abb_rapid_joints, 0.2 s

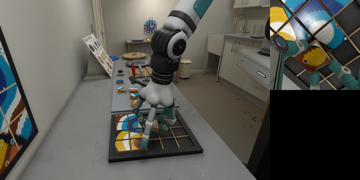R joints -36 33 109 -11 31 -148, 507 293 56, 16 -2 -99, -96 -23 -15, 47, tips 0 -32 147, 109 -36 132, 18 25 147, -19 26 146, -105 -34 135. Torso joints 710. Camera 451 714 364, 23 -88 -41, -97 -24 -4
MoveAbsJ [-36.0,32.9,109.4,-11.5,31.4,-147.8], vmax, fine, tool0;
g_MoveTo 47.0;
Set_thumb [0.0,-31.7,147.2];
Set_index [109.5,-35.8,132.3];
Set_middle [18.3,25.1,146.8];
Set_ring [-18.9,25.5,146.2];
Set_little [-105.1,-34.5,135.3];
Set_torso [710.1];

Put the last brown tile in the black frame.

MoveAbsJ [-36.6,33.7,109.1,-12.7,30.9,-151.8], vmax, fine, tool0;
g_MoveTo 32.1;
Set_thumb [0.0,-28.6,146.2];
Set_index [110.1,-36.1,131.9];
Set_middle [17.9,22.6,146.0];
Set_ring [-19.3,23.9,145.7];
Set_little [-105.7,-34.4,134.7];
